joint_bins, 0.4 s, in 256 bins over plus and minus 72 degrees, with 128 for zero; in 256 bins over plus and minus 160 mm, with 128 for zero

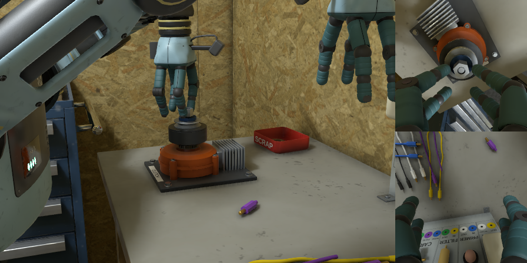R joints 132 0 -128 43 -36 99 123, 545 -61 217, 0 0 -100, 0 100 0, 112, tips 19 -66 131, 19 66 131, -19 66 131, -19 -66 131. L joints 119 68 -88 129 -63 105 -49, 333 228 132, 0 0 -100, -40 -92 0, 28, tips 19 22 131, 19 -22 131, -19 -21 131, -19 21 131. Torso joints 560. Base. Camera 279 -624 313, 10 96 -26, 99 -11 -2

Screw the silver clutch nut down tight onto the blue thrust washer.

128 128 128 128 128 128 128 255 128 128 128 128 128 128 128 128 128 128 128 128 137 122 118 126 131 123 219 64 128 128 128 128 128 128 128 128 128 128 128 128 128 128 128 128
